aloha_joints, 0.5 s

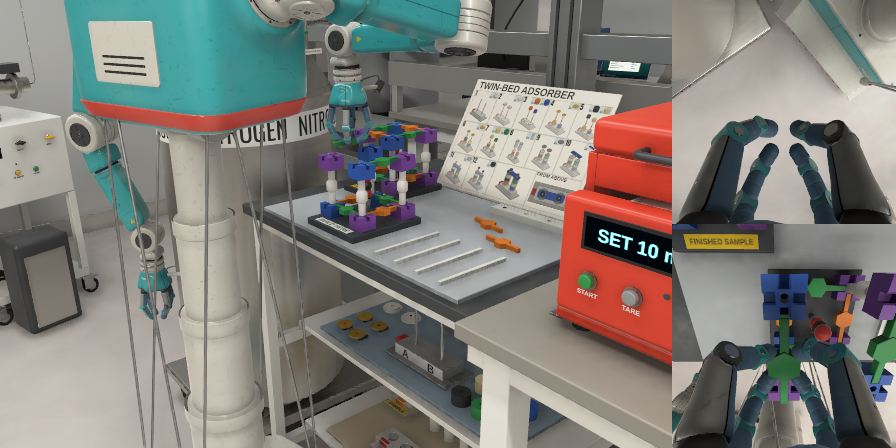R joints 66 38 -77 118 -109 87 61, 337 -108 1052, 1 0 -100, -86 -51 0, 24, tips 0 -19 121, 19 0 122, 0 19 121, -19 0 122. L joints -2 29 -71 50 -160 24 -36, 82 341 592, 0 0 -100, 0 -100 0, 20, tips 0 17 123, 17 0 123, 0 -17 123, -17 0 123. Torso joints 649. Base. Camera -755 -1005 1361, 71 62 -34, 64 -76 -4
[-0.027, 0.503, -1.231, 0.880, -2.795, 0.417, -0.626, 0.16, 0.000, 0.017, 0.123, 0.017, 0.000, 0.123, 0.000, -0.017, 0.123, -0.017, 0.000, 0.123, 1.153, 0.668, -1.340, 2.055, -1.905, 1.510, 1.068, 0.19, 0.000, -0.019, 0.121, 0.019, 0.000, 0.122, 0.000, 0.019, 0.121, -0.019, 0.000, 0.122, 0.649, 0.000, 0.000, 0.000]

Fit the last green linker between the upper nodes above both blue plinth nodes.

[-0.027, 0.503, -1.231, 0.880, -2.795, 0.416, -0.626, 0.16, 0.000, 0.017, 0.123, 0.017, 0.000, 0.123, 0.000, -0.016, 0.123, -0.017, 0.000, 0.123, 1.131, 0.666, -1.362, 2.051, -1.961, 1.487, 1.070, 0.08, 0.000, 0.001, 0.109, -0.011, 0.000, 0.102, 0.000, -0.011, 0.101, 0.011, 0.000, 0.102, 0.649, 0.000, 0.000, 0.000]
